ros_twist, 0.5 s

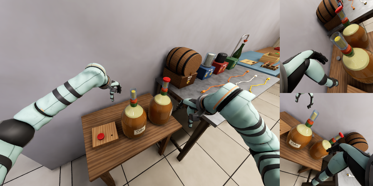R 385 -256 1041, 0 0 -100, 100 0 0, 81, tips 13 -10 103, 18 89 104, 3 90 105. L 591 37 1019, 1 0 -100, -88 47 -1, 59, tips 12 -3 105, 17 -74 105, 4 -75 106. Base. Camera 145 -16 1386, 77 -14 -63, -17 -99 2

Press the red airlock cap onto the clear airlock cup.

right_twist: {linear: {x: 0.000, y: 0.000, z: 0.000}, angular: {x: 0.00, y: 0.00, z: 0.00}}
right_gripper: {position: 0.081}
right_thumb: {thumb_x: 0.000, thumb_y: 0.000, thumb_z: 0.000}
right_index: {index_x: 0.000, index_y: 0.000, index_z: 0.000}
right_middle: {middle_x: 0.000, middle_y: 0.000, middle_z: 0.000}
left_twist: {linear: {x: -0.046, y: 0.134, z: -0.174}, angular: {x: 0.00, y: 0.00, z: 0.00}}
left_gripper: {position: 0.058}
left_thumb: {thumb_x: 0.000, thumb_y: -0.001, thumb_z: 0.000}
left_index: {index_x: 0.000, index_y: 0.000, index_z: 0.000}
left_middle: {middle_x: 0.000, middle_y: 0.001, middle_z: 0.000}
cmd_vel: {linear: {x: 0.000, y: 0.000}, angular: {z: 0.000}}
